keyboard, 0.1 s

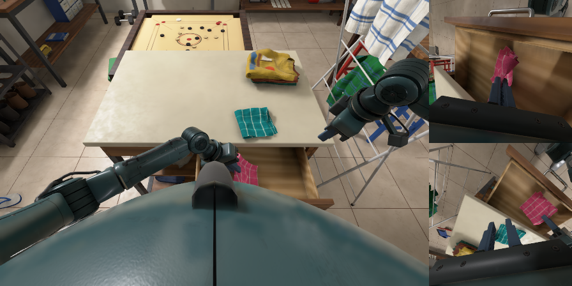R 299 414 322, -7 97 25, -70 12 -70, 23. L 73 596 307, 60 80 -1, -80 60 0, 3. Base. Head 0 55. Camera 1352, 0 82 57, 100 0 0

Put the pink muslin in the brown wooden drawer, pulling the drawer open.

L> a8 f5 j1 z3
